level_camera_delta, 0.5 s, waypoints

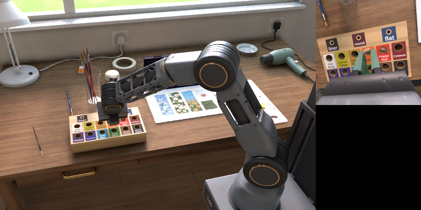R -142 719 862, -12 85 51, 97 -1 25, 15. Base. Camera 794, 2 61 79, 100 -3 0

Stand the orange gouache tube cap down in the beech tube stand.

R500507500500500500515 B500500500
